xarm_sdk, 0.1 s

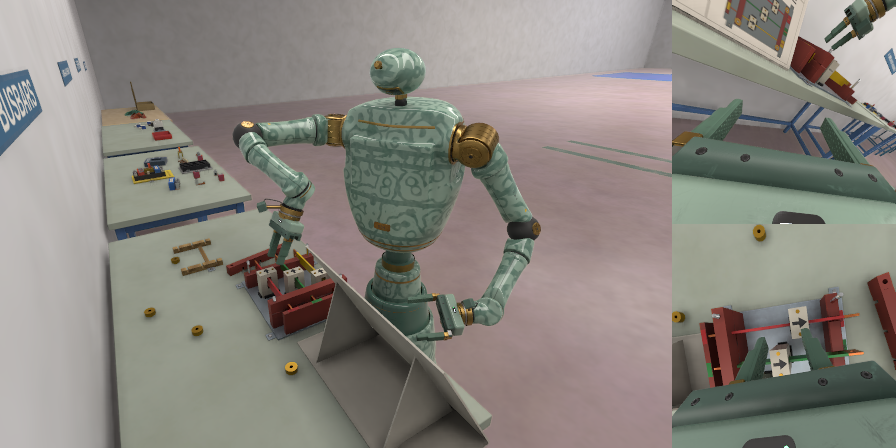R 479 -172 990, 39 -15 -91, -38 -93 -1, 47. L 327 206 825, 58 -81 -7, -76 -57 33, 110. Base. Camera 1147 492 1532, -75 -51 -43, -55 83 -2
right.set_servo_cartesian([478.7, -171.8, 990.1, -179.6, -25.0, -22.2])
right.set_gripper_position(364)
left.set_servo_cartesian([327.2, 206.2, 825.4, 102.0, -70.5, 24.2])
left.set_gripper_position(850)
base.move(0.0, 0.0, 0.0)

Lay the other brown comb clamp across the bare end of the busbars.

right.set_servo_cartesian([460.2, -221.2, 980.2, -179.9, -24.0, -20.5])
left.set_servo_cartesian([327.1, 206.0, 825.5, 102.0, -70.5, 24.2])
base.move(0.1, 0.1, 0.0)
